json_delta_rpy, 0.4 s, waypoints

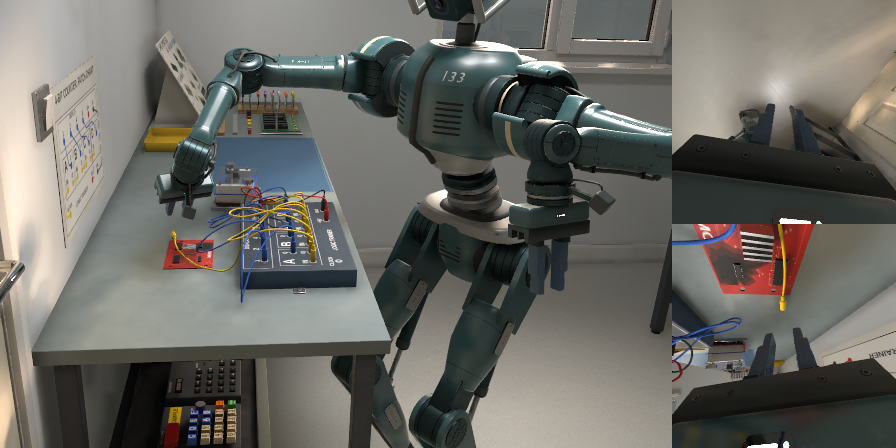R 509 -359 83, -14 -65 -74, 98 -18 -3, 26. L 330 463 179, 4 17 -98, 97 -26 -1, 26. Base. Camera 1180 988 628, -60 -72 -36, -78 63 4

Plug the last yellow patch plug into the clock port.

{"right": {"position": {"x": 3.5, "y": -15.1, "z": -45.9}, "rotation": {"roll": -2.9, "pitch": -0.2, "yaw": -8.9}}, "left": {"position": {"x": 0.0, "y": 0.3, "z": 0.1}}}
